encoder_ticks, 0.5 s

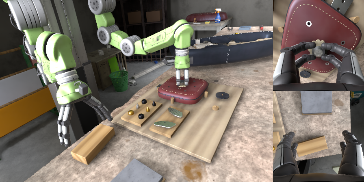R joints 17 -30 78 77 131 133 -152, 482 -321 135, 31 -9 -94, -10 -99 7, 126, tips 18 -74 147, 18 74 147, -18 74 147, -18 -74 147. L joints 0 3 55 54 122 146 59, 548 197 61, 0 0 -100, -46 89 0, 11, tips 18 13 130, 18 -14 130, -18 -14 130, -18 15 130. Torso joints 746. Base. Camera 899 -543 472, -59 66 -47, 78 61 -12
2245,1705,2932,2925,3537,3566,324,126,18,-74,147,18,74,147,-18,74,147,-18,-74,147,2049,2079,2674,2661,3434,3706,2719,11,18,13,130,18,-14,130,-18,-14,130,-18,15,130,746,0,0,2048

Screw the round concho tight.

2245,1705,2932,2925,3537,3566,324,126,18,-74,147,18,74,147,-18,74,147,-18,-74,147,2048,2049,2759,2576,3482,3642,2207,0,18,3,124,18,6,118,-18,4,119,-18,-4,118,746,0,0,2048
